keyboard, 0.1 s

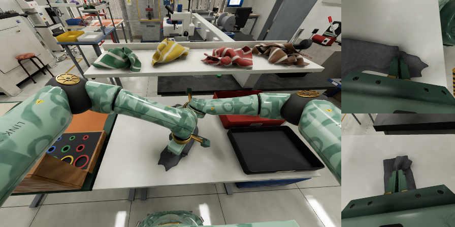R 54 479 459, -28 72 63, 92 1 39, 4. L 39 482 212, 0 100 0, -56 0 -83, 4. Base. Head -3 48. Camera 505, 0 74 67, 100 0 0

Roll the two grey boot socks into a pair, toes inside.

R> a2 r1 L> a2 r1 w1 x4
